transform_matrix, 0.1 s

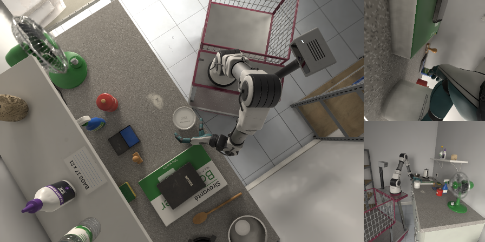R 620 -235 78, -67 -66 -34, 70 -71 0, 96, tips 15 -28 114, 21 120 115, 4 121 116, -13 121 113. Camera 675 -255 1131, -7 -2 -100, -20 98 0
matrix: 0.241 0.704 -0.668 0.620 0.241 -0.710 -0.661 -0.235 -0.940 -0.001 -0.341 0.078; gripper: 0.096; thumb: 0.015 -0.028 0.114; index: 0.021 0.120 0.115; middle: 0.004 0.121 0.116; ring: -0.013 0.121 0.113

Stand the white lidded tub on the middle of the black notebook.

matrix: 0.242 0.704 -0.668 0.600 0.242 -0.710 -0.661 -0.253 -0.940 -0.001 -0.342 0.069; thumb: 0.015 -0.025 0.115; index: 0.021 0.117 0.117; middle: 0.004 0.119 0.117
